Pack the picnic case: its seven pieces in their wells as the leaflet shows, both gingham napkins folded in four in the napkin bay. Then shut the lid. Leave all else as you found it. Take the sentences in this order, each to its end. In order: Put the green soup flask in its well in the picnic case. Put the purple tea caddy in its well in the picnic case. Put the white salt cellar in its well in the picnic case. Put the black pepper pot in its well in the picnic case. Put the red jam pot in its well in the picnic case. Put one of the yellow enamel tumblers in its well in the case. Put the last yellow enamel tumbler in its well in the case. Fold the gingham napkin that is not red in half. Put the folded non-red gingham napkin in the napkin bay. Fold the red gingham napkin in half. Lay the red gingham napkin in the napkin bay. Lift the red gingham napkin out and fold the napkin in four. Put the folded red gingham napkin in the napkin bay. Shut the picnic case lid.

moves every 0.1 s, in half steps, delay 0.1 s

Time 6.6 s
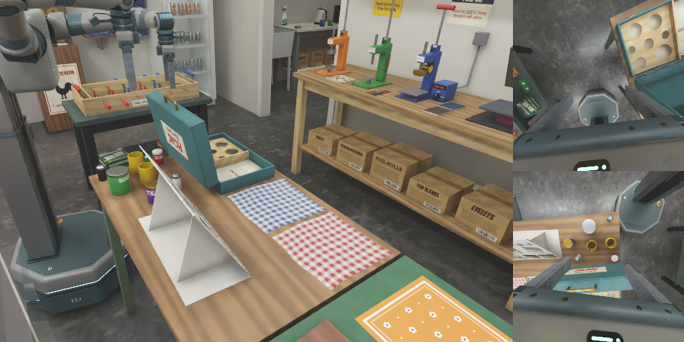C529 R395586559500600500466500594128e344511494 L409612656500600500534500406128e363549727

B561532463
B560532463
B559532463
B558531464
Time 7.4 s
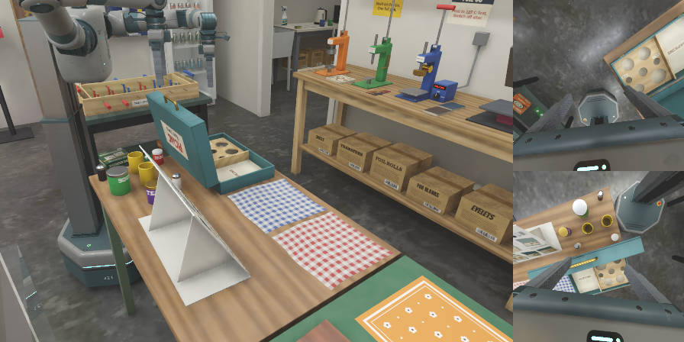C529 R418586571500600500486500599128e353511515 L451612663500600500514500401128e416549740

B548526470
B546525471
B544524473
B541522475
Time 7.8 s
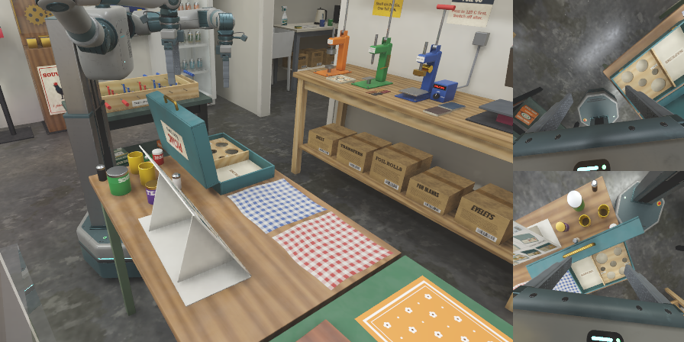C529 R430586575500600500497500600128e360511527 L472612663500600500503500400128e448549744

B537520477
B534519479
B531518480
B528516482
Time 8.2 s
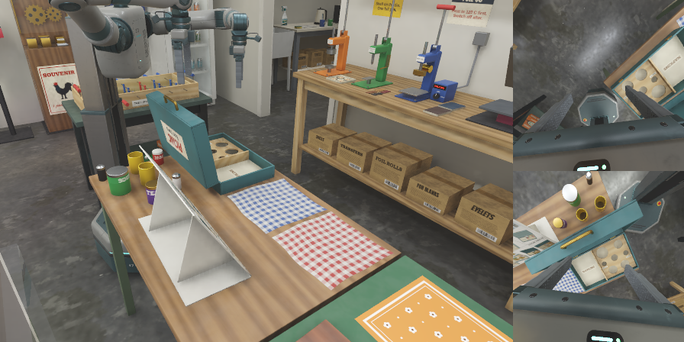C529 R438586577500600500503500600128e365511534 L486612662500600500497500400128e467549744

B525513485
B521511488
B517510490
B513508491
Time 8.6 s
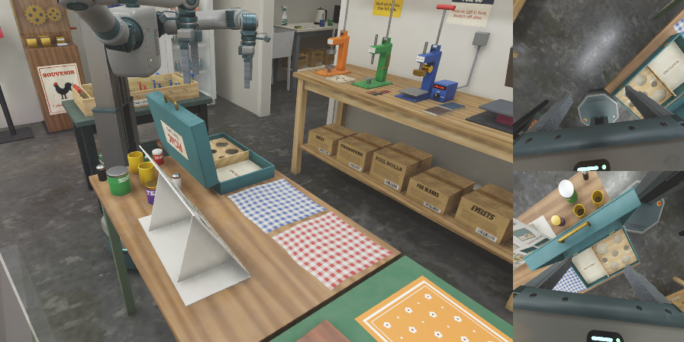C529 R444586578500600500508500600128e369511538 L496612661500600500492500400128e478549744

B509505493
B506503496
hold
B504504498
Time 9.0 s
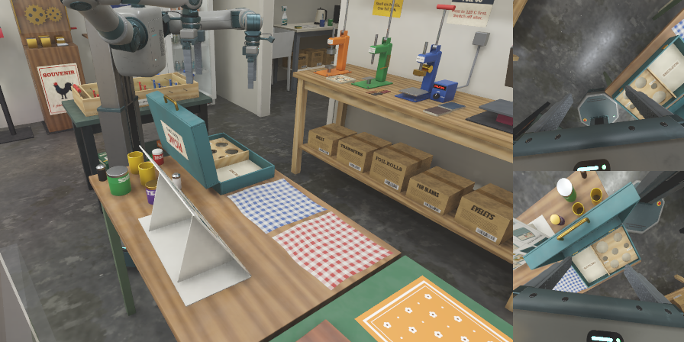C529 R445585578500600500509500600128e369511539 L498612660500600500491500400128e482549744

B508511494
B515519488
B521525484
B527531481
